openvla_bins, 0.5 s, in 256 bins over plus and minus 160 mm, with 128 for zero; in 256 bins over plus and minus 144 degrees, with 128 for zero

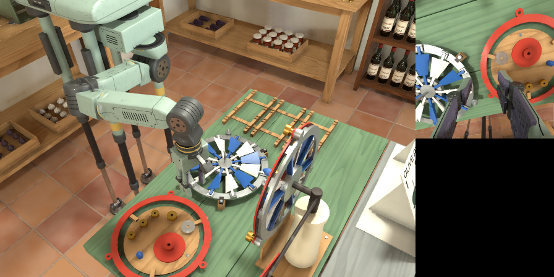R -39 124 961, 5 72 69, -78 46 -42, 44. Base. Camera 907, -5 -72 -69

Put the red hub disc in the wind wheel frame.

79 229 119 128 128 128 94 128 128 128
